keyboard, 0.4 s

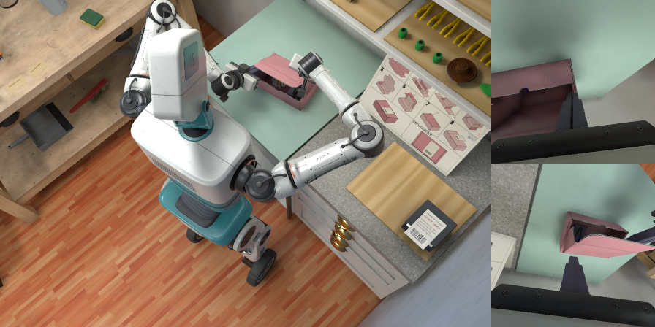R 91 1357 918, 3 87 49, -87 -21 44, 0. L -84 1438 1008, 48 59 65, -79 -3 61, 2. Base. Camera 1530, -9 92 39, 100 10 0

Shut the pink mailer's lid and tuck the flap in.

R> a44 f19 w77 k8 q6 j16 L> x2
